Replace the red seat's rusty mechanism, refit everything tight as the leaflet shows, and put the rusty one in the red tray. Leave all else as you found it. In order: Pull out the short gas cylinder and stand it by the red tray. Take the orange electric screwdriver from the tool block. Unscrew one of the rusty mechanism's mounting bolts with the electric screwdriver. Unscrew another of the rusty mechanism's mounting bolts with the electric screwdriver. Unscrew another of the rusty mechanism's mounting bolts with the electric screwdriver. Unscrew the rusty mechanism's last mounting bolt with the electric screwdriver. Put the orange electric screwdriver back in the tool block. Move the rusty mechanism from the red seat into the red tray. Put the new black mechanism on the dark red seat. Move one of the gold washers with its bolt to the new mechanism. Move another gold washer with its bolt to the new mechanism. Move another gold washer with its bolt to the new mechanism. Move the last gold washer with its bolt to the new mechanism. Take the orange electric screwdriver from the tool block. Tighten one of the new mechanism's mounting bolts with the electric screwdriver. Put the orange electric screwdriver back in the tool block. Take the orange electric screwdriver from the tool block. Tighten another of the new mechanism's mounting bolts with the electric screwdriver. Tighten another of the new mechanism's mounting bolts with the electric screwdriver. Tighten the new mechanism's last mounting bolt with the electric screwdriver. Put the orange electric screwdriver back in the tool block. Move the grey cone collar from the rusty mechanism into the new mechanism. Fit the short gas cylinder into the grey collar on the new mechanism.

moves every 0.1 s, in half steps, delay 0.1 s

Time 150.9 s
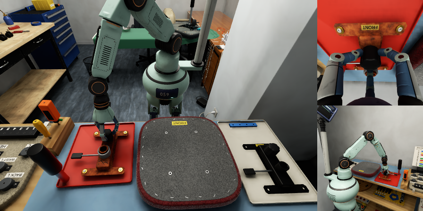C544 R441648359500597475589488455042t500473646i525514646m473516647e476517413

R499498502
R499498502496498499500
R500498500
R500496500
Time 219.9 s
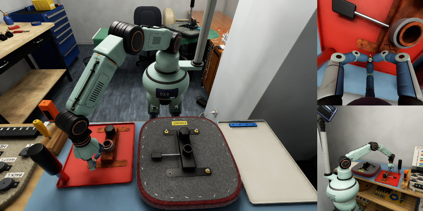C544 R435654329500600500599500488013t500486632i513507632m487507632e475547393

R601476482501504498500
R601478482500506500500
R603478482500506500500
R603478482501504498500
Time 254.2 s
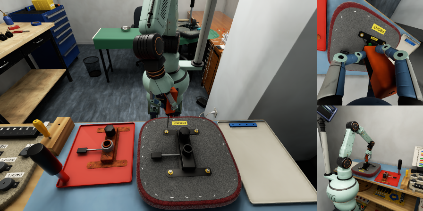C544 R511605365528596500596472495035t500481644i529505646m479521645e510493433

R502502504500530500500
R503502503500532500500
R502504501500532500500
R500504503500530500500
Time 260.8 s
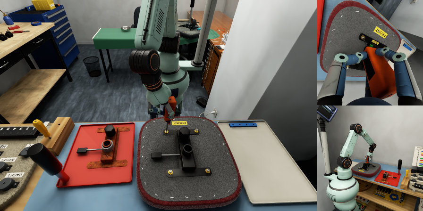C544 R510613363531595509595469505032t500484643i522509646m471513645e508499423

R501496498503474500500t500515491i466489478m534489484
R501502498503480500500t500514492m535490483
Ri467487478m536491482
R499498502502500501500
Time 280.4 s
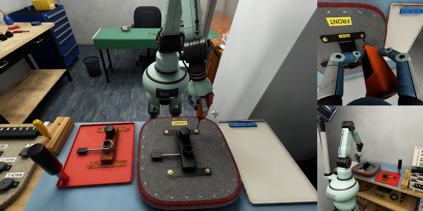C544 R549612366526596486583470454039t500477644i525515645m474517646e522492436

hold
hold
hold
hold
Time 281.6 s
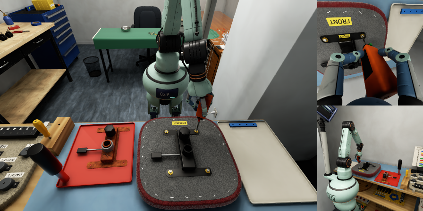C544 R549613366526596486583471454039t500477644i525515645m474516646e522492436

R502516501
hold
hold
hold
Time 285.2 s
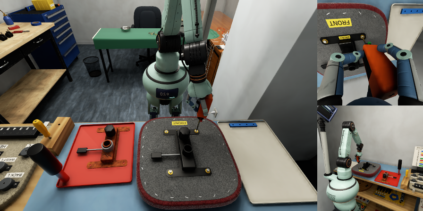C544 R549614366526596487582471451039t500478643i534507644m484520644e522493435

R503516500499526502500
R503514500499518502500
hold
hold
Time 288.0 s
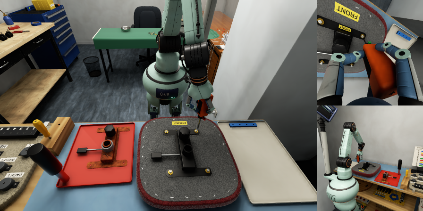C544 R549612366528596500596472494038t500478644i534502645m486521644e522494431

R500462440503514500500
R502490410506522499500
R503502390506526499500
R503502388503528500500t499519490i464488483m524484485
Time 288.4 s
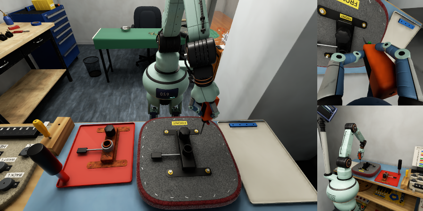C544 R550605351528596499594472481038t500478644i534502645m486521644e522497426

R502502392503528500500
R502502395504526498500
R501502405501524498500
R503500419501520498500
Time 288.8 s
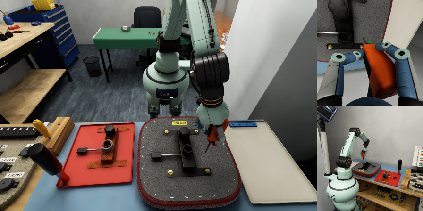C544 R550606328528596497589473462038t500478644i534501645m486521644e523508409

R502498439501516498500
R501500459500510500500
R499500479t499519490i463489482
R499500494498502499500
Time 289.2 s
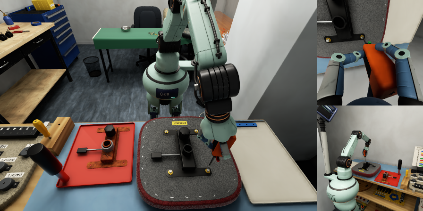C544 R550607316527596496585474453038t500478644i534501645m486521644e524517400

R500496500
hold
R502500501t499519490i463490483m523483484
R497508503497500500500t499519490
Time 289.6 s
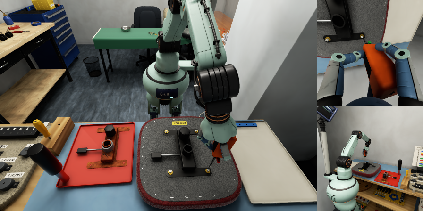C544 R550606315528596495584473453038t500478644i534501645m486521644e524518400

R496514505494502501500t499520490
R497512503t499520490
R500508500t499520490
R503508497t499519490
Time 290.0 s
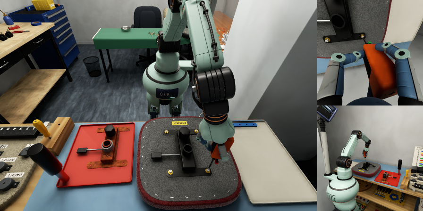C544 R550609316528596493584472453038t500478644i534502645m486520644e524517401

R503506497t499519490
R501504498t499519490
R498506499t499520490
R500508500t499520490
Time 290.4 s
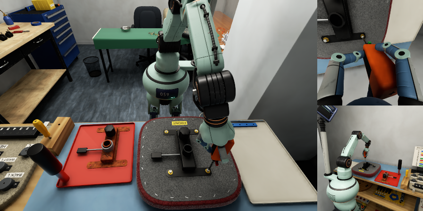C544 R550611315527596493584472453038t500478644i534502645m486520644e524518400

R499512502t499519490
R499518502t499519490i462490482
R500522500t498519490
Rt498518491
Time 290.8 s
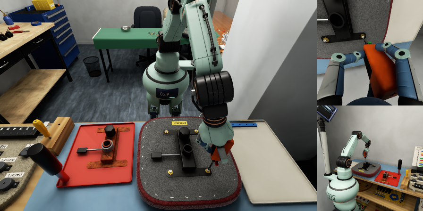C544 R550611315528596492584472453038t500479643i534502644m486522644e524518399

Ri459494482m519475484
R503520500
hold
hold
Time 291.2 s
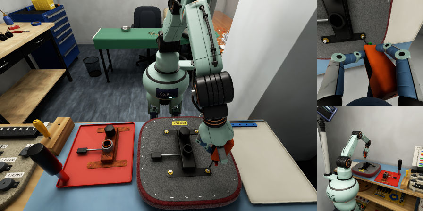C544 R550612315528596493584472453037t500479643i532505645m483520644e524518399

hold
hold
hold
Ri463489482m525479483
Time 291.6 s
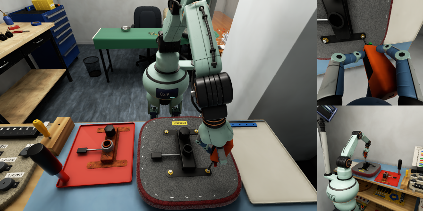C544 R550612315528596492584472453037t500479643i531506645m481519645e524518399

R502516501
hold
R500516500
R500516500
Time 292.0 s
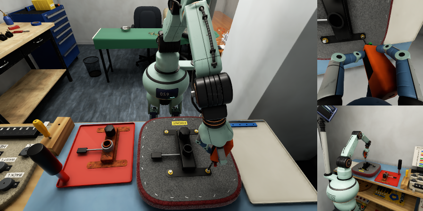C544 R550612315528596492584472453037t500479643i531506645m481519644e524518399

hold
Ri463488482m526480483
R500516500
hold
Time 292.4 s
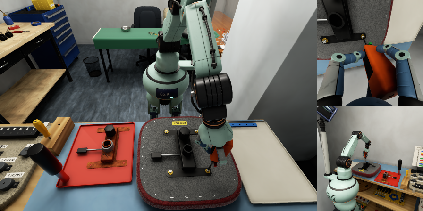C544 R550613315528596492584472453037t500479643i531506645m481519644e524518399

hold
R502516501
hold
hold
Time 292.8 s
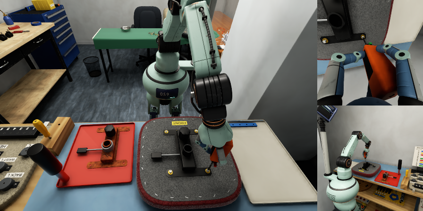C544 R550613315528596492584472453037t500479643i531506645m481519644e524518399

R501516498i464487481m526480483
hold
hold
hold
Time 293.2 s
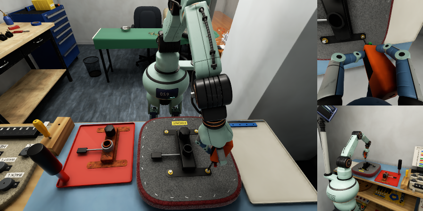C544 R550613315528596492584472453037t500479643i531505645m482519644e524519399

R500516500
hold
hold
hold
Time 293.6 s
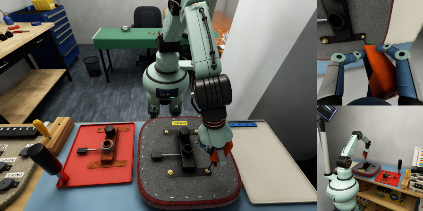C544 R550613315528596492584472453037t500479643i532505645m482519644e524519399

R502516501
hold
hold
hold
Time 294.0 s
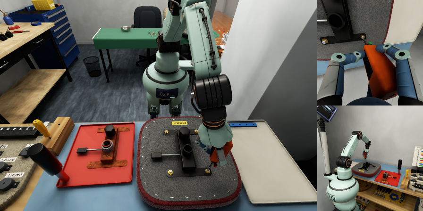C544 R550614315528596492584472453037t500479643i532505645m482520644e524519399

hold
R500516500
hold
hold
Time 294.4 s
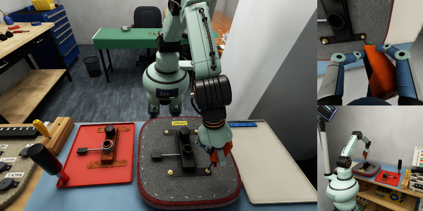C544 R550614315528596492584472453037t500479643i532505645m482520644e524519399

hold
R501514498i462490482m523479484
Ri460493483m519477486
Ri459496484m517475486
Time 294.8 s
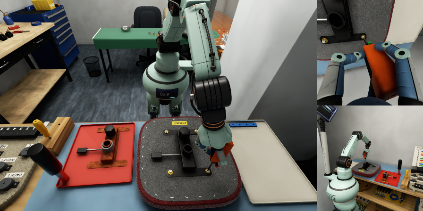C544 R549614315528596493584472454037t500480643i534500644m488523643e524519398

Ri458498484m515473486
hold
R503514503i457499483m515472485
hold
Ri456500483m514471485
hold
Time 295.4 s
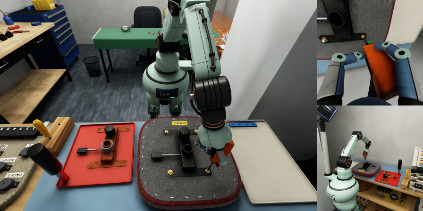C544 R550614315528596492585472455037t500481643i534499643m488523643e524519398

Ri456502483m514470485
hold
R502512501503504500500i455503483m514469485
R502508501503498500500
R502502501502494501500m514468485
R502498501502488501500i454503482m514468484
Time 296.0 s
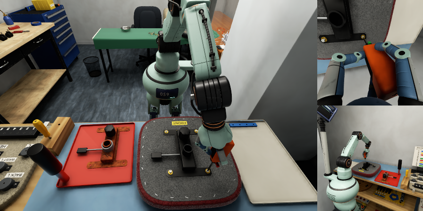C544 R550614315528596493586472457036t500481643i534500644m487522644e524519398

R501494498503484500500
R501494498501482498500
R501494498501484498500
R500494497501482498500
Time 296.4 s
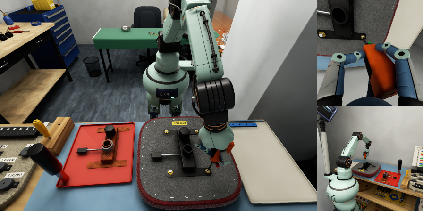C544 R550614315528596498591472470036t500479644i532503645m483518645e524521397

R500492497500480500500m520474483
R501492498502480501500i458499481m522476483
R501490498503480500500i460497481m524478482
R500490500501488498500t500520489i461496481m526480482
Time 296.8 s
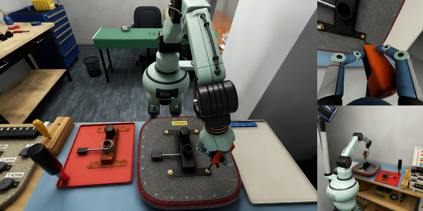C544 R551613314528596502595472485036t500478644i529507646m478514645e524524395

Ri463494481m528482482
hold
Ri464492481m530484481
R499490502502498501500
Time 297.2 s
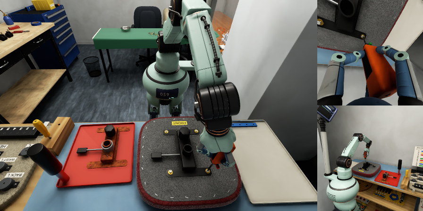C544 R551613314529596504596472491036t500478644i528508646m477513645e524525394

R499492502502488501500i465491481m531485481
R502494501501478498500
R502504501501482498500t500518491i466487482m533487481
hold
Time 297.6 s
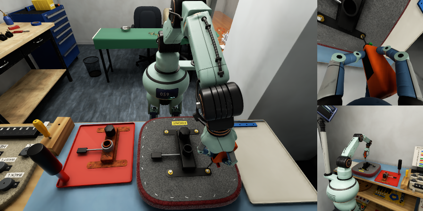C544 R551612314528596507596472502035t500479644i527509646m476514645e525527393

R499500502i467486481m533488481
hold
hold
hold
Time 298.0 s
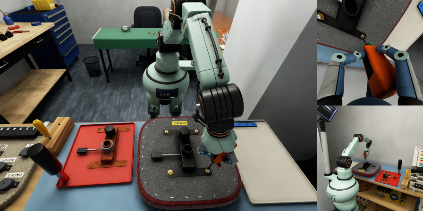C544 R551613314528596508596472503036t500479644i529506646m479517645e525528392

R494470501500502500500
R484446500500506500500i464488481m530486482
R457446501498516499500
R432466503497528497500
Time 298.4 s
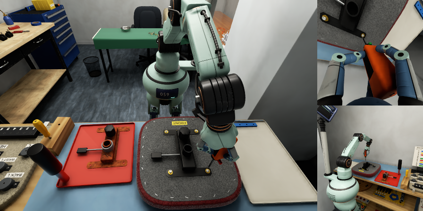C544 R548606314528596507596472499036t500480644i530505646m481518645e524525394

R418482505497532497500
R417490503497534497500
R417498503497534497500t499517491i462490480m527485483
R418504505496534499500
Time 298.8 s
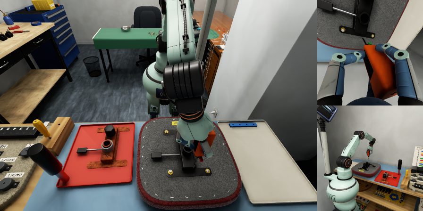C544 R531602315531595497592469477036t500480644i531504646m482519644e516518399

R427510504496530499500
R435512503496526499500
R450512500498522499500
R465510502500516500500
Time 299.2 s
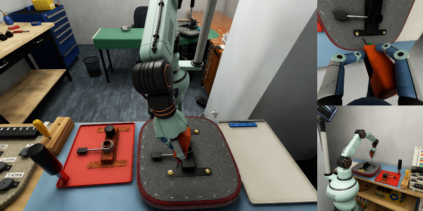C544 R516605315530594487585467458036t500480644i531504646m482519644e509514403

R480506502
hold
hold
hold
R499502502503500500500
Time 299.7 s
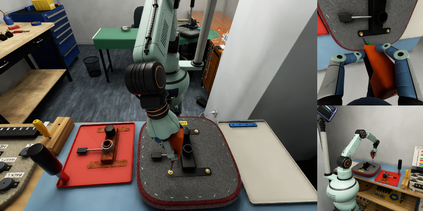C544 R512606315529595486583467454036t500480644i531504646m482519644e507514403

R497508503506500499500
R496508502507498498500t499517491i461491480m526485484
R497506500
R500506500503500500500
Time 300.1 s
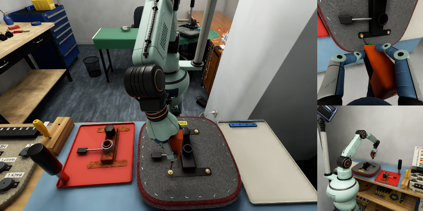C544 R512608316530595489583469453036t500480643i531504646m482519644e507516402

R501506498
R501506498
R500504497
R500504497
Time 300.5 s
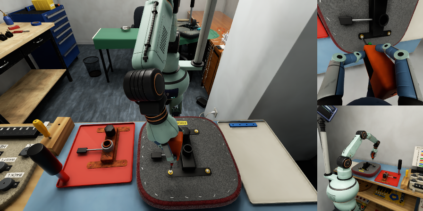C544 R512609315530595491583469453036t500480643i531504646m482519644e507517401

R501506498
R502508501
R500510503
R499510502i461491479
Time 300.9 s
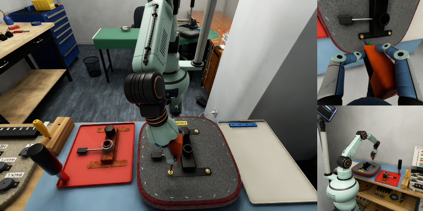C544 R512611315530595490583469453036t500480643i531504646m482519644e507518400

R499512502t499516492
hold
R500512500
hold
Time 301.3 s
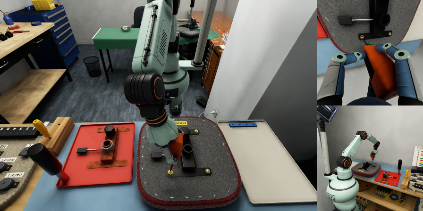C544 R512612315530595490583469453036t500481643i532504645m483521644e507518400

Rt499514493i460492480m525482485
hold
hold
hold
